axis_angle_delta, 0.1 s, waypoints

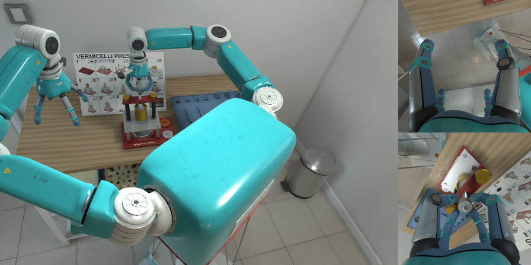R 514 -123 282, 0 0 -100, 78 -62 0, 33, tips 0 -23 123, 23 0 123, 0 23 123, -23 0 123. L 449 207 409, 0 0 -100, 0 -100 0, 126, tips 0 73 123, 73 0 123, 0 -73 123, -73 0 123. Base. Camera -186 401 973, 39 -56 -73, -73 -67 12

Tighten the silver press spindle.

right position: 0.0 0.0 0.0; rotation: 0.00 0.00 1.00 39.8; gripper: 3.3; thumb: 0.0 0.0 0.0; index: 0.0 0.0 0.0; middle: 0.0 0.0 0.0; ring: 0.0 0.0 0.0
left position: 0.0 0.0 0.0; rotation: 0.14 -0.98 -0.12 0.1
base: 0.1 0.0 0.0
